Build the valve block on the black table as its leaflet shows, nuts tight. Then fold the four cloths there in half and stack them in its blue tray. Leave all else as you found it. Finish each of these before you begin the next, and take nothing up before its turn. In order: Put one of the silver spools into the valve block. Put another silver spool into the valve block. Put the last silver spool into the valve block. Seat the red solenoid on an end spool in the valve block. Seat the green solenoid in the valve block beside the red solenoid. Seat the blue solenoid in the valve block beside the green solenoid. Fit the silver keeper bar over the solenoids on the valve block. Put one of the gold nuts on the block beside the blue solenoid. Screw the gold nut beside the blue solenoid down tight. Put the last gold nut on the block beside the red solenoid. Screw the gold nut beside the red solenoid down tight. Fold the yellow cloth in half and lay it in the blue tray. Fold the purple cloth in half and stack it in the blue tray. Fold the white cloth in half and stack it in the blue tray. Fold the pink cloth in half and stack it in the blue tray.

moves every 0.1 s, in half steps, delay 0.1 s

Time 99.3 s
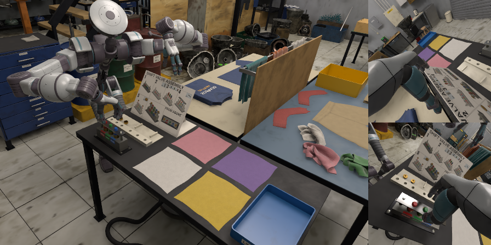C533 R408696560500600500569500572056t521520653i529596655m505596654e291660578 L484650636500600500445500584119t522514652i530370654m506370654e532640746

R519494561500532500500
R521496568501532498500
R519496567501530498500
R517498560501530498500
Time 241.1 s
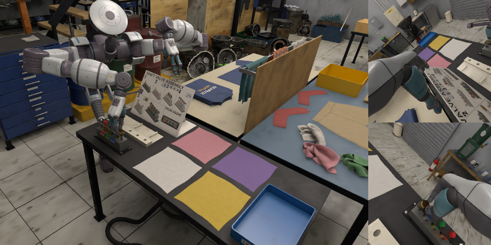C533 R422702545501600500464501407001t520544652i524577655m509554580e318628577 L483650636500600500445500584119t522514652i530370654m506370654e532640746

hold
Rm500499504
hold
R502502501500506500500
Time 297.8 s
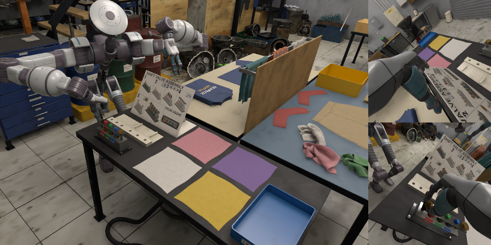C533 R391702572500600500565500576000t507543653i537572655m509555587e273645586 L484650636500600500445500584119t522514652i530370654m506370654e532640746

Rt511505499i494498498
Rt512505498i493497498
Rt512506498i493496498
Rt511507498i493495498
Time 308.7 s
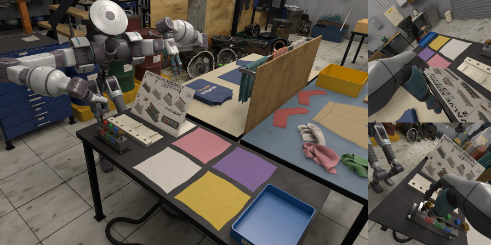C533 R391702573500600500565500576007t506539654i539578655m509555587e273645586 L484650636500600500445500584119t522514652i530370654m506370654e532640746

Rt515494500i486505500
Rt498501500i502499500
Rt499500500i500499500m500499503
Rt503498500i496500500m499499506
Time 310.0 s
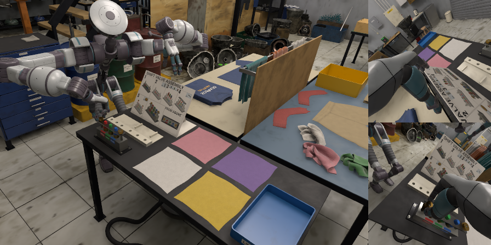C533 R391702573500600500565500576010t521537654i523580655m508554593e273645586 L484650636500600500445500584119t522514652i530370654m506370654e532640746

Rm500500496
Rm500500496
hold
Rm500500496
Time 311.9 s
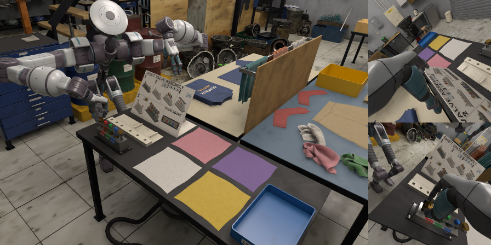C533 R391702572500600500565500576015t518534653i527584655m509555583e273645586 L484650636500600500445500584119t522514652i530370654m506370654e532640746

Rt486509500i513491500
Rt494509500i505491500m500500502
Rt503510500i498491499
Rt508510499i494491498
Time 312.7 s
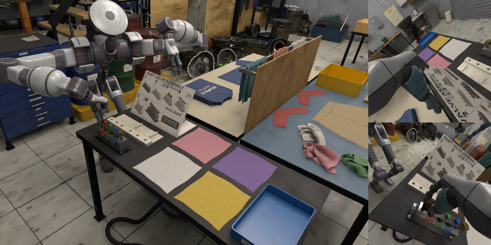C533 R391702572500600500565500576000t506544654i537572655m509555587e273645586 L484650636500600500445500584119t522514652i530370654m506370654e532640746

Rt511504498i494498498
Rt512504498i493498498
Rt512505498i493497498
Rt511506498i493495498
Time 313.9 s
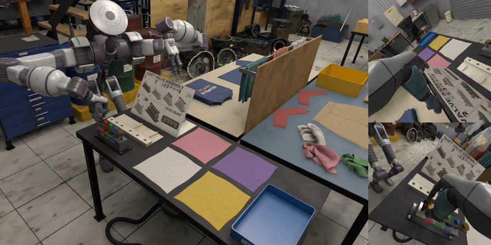C533 R391702572500600500565500576015t514534654i530584655m509555587e273645586 L484650636500600500445500584119t522514652i530370654m506370654e532640746

Rt491510500i508491500
Rt500509499i500491499
Rt506510499i495491498
Rt508509499i495492498
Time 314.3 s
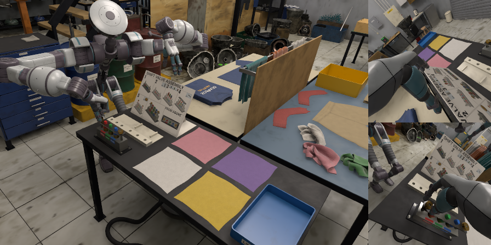C533 R391702572500600500565500576000t504545654i540572654m509555588e273645586 L484650636500600500445500584119t522514652i530370654m506370654e532640746

Rt508505500i496496499
Rt508504500i496497499
Rt509503500i495498499
Rt511503499i495498499
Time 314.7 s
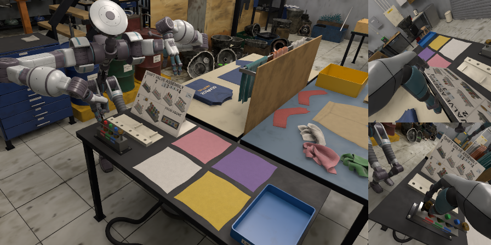C533 R391702572500600500565500576000t506545654i537572655m509555588e273645586 L484650636500600500445500584119t522514652i530370654m506370654e532640746

Rt512503498i494498498
Rt513504498i493497498
Rt512506498i493496498
R500500500t511507498i494494498
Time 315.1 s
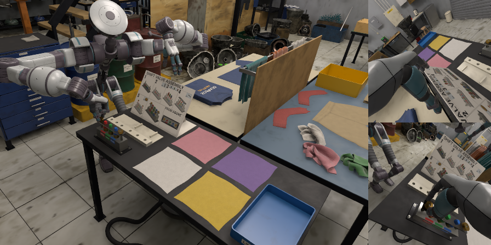C533 R391703573500600500565500576008t515539653i529578655m509555588e273645586 L484650636500600500445500584119t522514652i530370654m506370654e532640746

Ri496493498
Rt503498500i498502500
Rt500496500i499505500
Rt498496500i501504500
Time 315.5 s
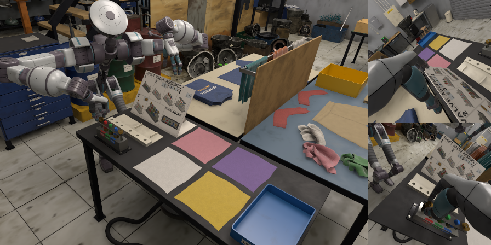C533 R391702573500600500565500576011t522537654i524581655m509555588e273645586 L484650636500600500445500584119t522514652i530370654m506370654e532640746

Rt492498500i507502500
Rt486503500i513497500
Rt484508500i516492500
Rt488510500i511491500
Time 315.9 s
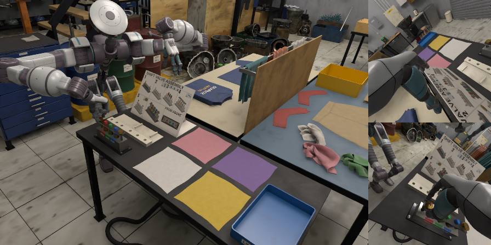C533 R391703572500600500565500576013t511535654i534583655m509555588e273645586 L484650636500600500445500584119t522514652i530370654m506370654e532640746

Rt497510499i504491499
Rt504510499i497491498
Rt508509499i495491498
Rt508506500i495495499
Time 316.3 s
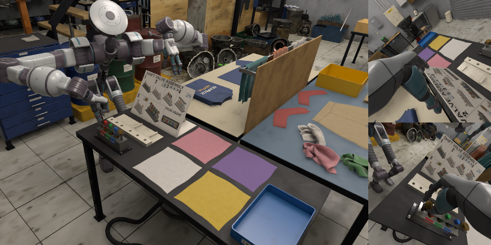C533 R391703572500600500565500576000t504545653i539571654m509555588e273645586 L484650636500600500445500584119t522514652i530370654m506370654e532640746

Rt508505500
Rt509504500i496497499
Rt510504499i495498498
Rt511504498i493498498
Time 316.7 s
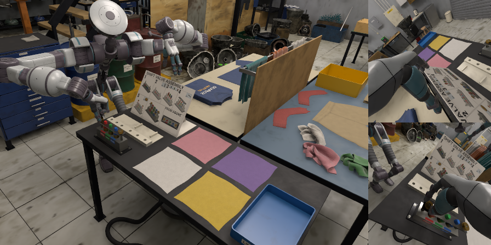C533 R391702572500600500565500576001t507542654i537573655m509555588e273645586 L483650636500600500445500584119t522514652i530370654m506370654e532640746

Rt512505498i493498498
Rt512506498i493496498
Rt511508498i494495498
Rt509508498i495494499
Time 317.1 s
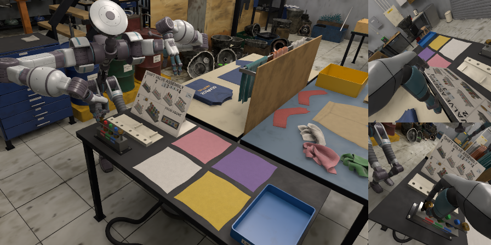C533 R391703572500600500565500576009t516538654i528578655m509555588e273645586 L484650636500600500445500584119t522514652i530370654m506370654e532640746

Rt504499499i497502500
Rt502496499i499504500
Rt500496500i500505500
Rt496497500i505503500
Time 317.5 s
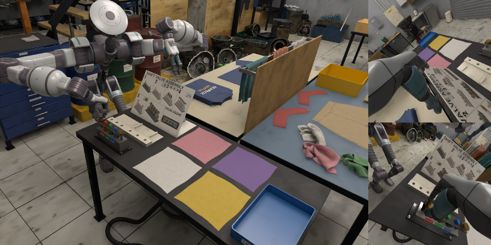C533 R391703572500600500565500576013t521535653i524582655m509555588e273645586 L484650636500600500445500584119t522514652i530370654m506370654e532640746

Rt489501500i511499500
Rt483507500i515494500
Rt485510500i514491500
Rt493510500i507491500
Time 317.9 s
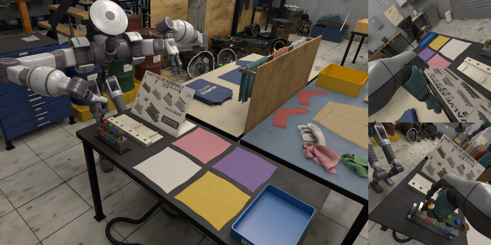C533 R391703572500600500565500576010t507537654i537580655m509555588e273645586 L484650636500600500445500584119t522514652i530370654m506370654e532640746

Rt502509500i499491499
Rt507509499i494491498
Rt509506500
Ri497497499
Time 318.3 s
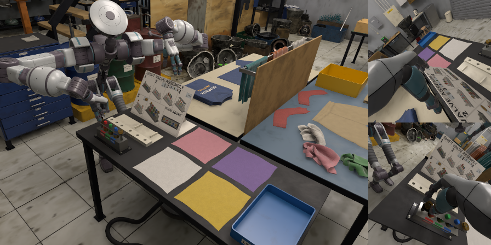C533 R391703572500600500565500576000t505545653i538571655m509555588e273645586 L484650636500600500445500584119t522514652i530370654m506370654e532640746

Rt508504500i496497499
Rt509504499i495498498
Rt511503498i494498498
Rt512504498i494498498
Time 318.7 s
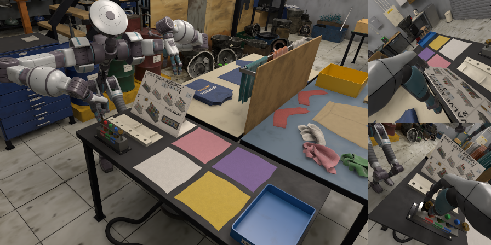C533 R391703572500600500565500576002t508543654i535574655m509555588e273645586 L484650636500600500445500584119t522514652i530370654m506370654e532640746

R500500500t512505498i493497498
Rt512506498i494496498
Rt510507498i494494498
Rt506499500i496501500
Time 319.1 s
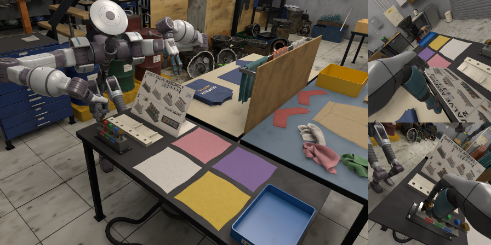C533 R391703572500600500565500576008t517538653i527579655m509555588e273645586 L484650636500600500445500584119t522514652i530370654m506370654e532640746

Rt503497500i498503500
Rt502495500i500505500
Rt498497500i502504500
Rt491499500i508501500
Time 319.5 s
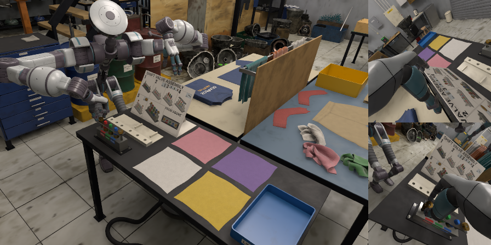C533 R391703572500600500565500576015t522534653i524583655m509555588e273645586 L484650636500600500445500584119t522514652i530370654m506370654e532640746

Rt485505500i514495500
Rt483509500i515491500
Rt490510500i510491500
Rt498509499i502492499
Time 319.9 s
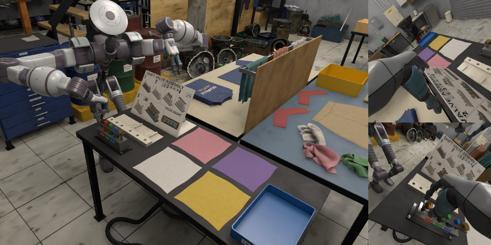C533 R391703572500600500565500576007t504539654i540578655m509555588e273645586 L484650636500600500445500584119t522514652i530370654m506370654e532640746

Rt505510499i496491498
Rt508509499i495491498
Rt508505500i496495499
Rt508504500i496497499
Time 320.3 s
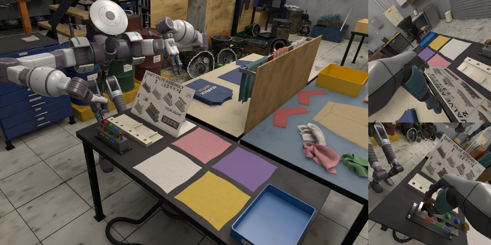C533 R391703572500600500565500576000t505546653i539571654m509555588e273645586 L484650636500600500445500584119t522514652i530370654m506370654e532640746

Rt509503500i495497499
Rt510503499i494498498
Rt512503498i494498498
Rt513504498i493497498
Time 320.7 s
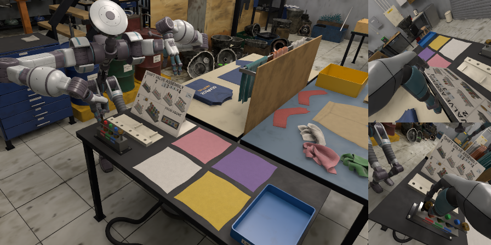C533 R391703572500600500565500576003t508542654i534575655m509555588e273645586 L484650636500600500445500584119t522514652i530370654m506370654e532640746

Rt512506498i493496498
Rt511507498i494494498
Rt509508498i496493498
Rt503499500i497502500
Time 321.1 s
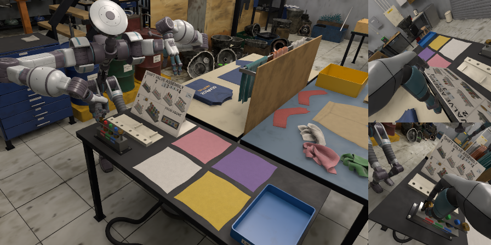C533 R391703573500600500565500576009t520538653i525580655m509555588e273645586 L484650636500600500445500584119t522514652i530370654m506370654e532640746

Rt501496500i499504500
Rt499496500i501504500
Rt494498500i506502500
Rt487502500i512498500
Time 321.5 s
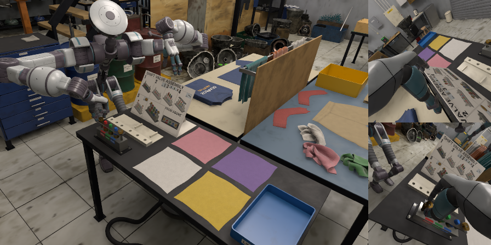C533 R391703572500600500565500576015t521534654i524584655m509555588e273645586 L484650636500600500445500584119t522514652i530370654m506370654e532640746

Rt483507500i515493500
Rt486509500i513491500
Rt494509499i505491499
Rt503510499i498491499
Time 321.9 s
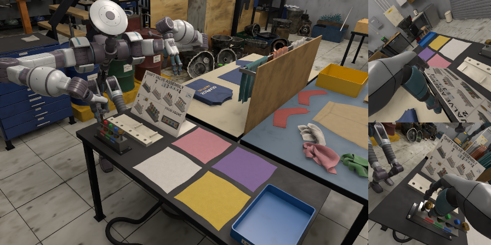C533 R391703572500600500565500576005t503541654i542577655m509555588e273645586 L484650636500600500445500584119t522514652i530370654m506370654e532640746

Rt508510499i494491498
Rt509506500i495494499
Ri496496499
Rt509504500i496497499
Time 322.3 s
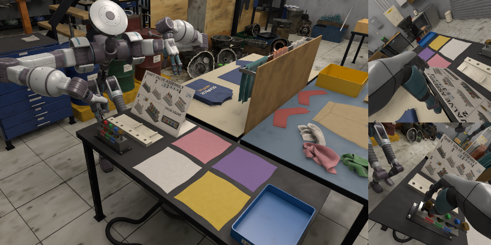C533 R391703572500600500565500576000t505545653i538572655m509555588e273645586 L483650636500600500445500584119t522514652i530370654m506370654e532640746

Rt510504499i495497498
Rt511504499i494498498
Rt512505498i493498498
Rt512505498i493497498
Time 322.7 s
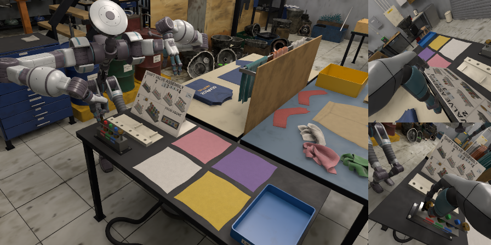C533 R390703573499600500565500576004t510541654i533575655m509555588e273645586 L483650636500600500445500584119t522514652i530370654m506370654e532640746

Rt512506498i493496498
Rt510507498i494495498
Rt504499500i495502500
Rt502496500i498505500
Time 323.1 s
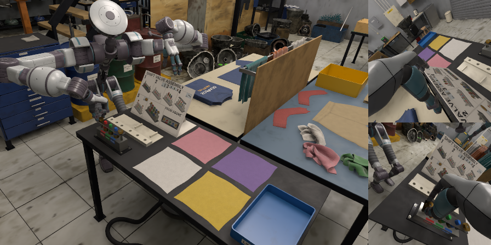C533 R390703573499600500565500576008t521538653i525579655m509555588e273645586 L483650636500600500445500584119t522514652i530370654m506370654e532640746

Rt500495500i499506500
Rt496497500i503503500
Rt490500500i510500500
Rt484506500i515495500
